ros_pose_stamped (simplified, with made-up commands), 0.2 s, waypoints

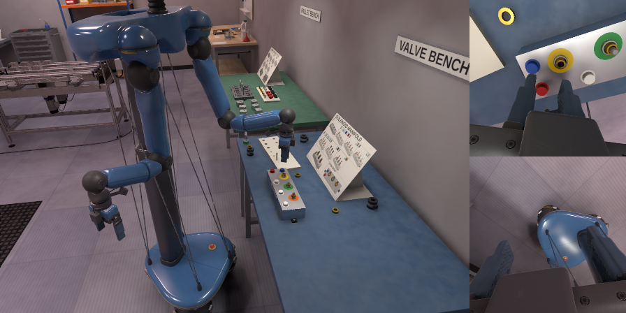R 43 -514 153, 0 0 -100, -99 12 0, 94. L 520 184 157, 0 0 -100, 0 -100 0, 30. Base. Camera 798 -1106 959, -33 79 -52, 93 37 -3
right_pose: {position: {x: 0.0431, y: -0.5136, z: 0.1527}, orientation: {x: 0.664, y: -0.748, z: -0.001, w: 0.000}}
right_gripper: {position: 0.0940}
left_pose: {position: {x: 0.5196, y: 0.1839, z: 0.1572}, orientation: {x: 1.000, y: 0.001, z: 0.002, w: 0.001}}
left_gripper: {position: 0.0298}
base: {forward: 0.0000, left: 0.0000, turn_left: 0.000}

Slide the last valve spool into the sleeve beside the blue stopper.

right_pose: {position: {x: 0.0431, y: -0.5138, z: 0.1526}, orientation: {x: 0.664, y: -0.748, z: -0.001, w: 0.001}}
left_pose: {position: {x: 0.4988, y: 0.2282, z: 0.1479}, orientation: {x: 1.000, y: 0.001, z: 0.000, w: 0.000}}
